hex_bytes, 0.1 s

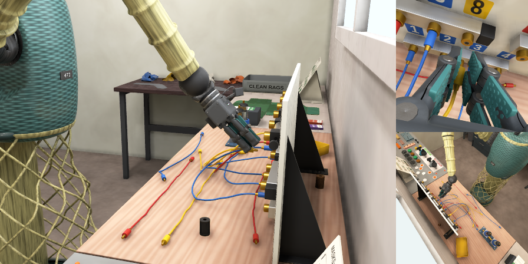R 145 332 1081, 68 71 -19, -28 0 -96, 13. Camera 527, 0 27 96, 100 0 0

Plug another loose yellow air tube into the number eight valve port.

84580284B800800800FFF
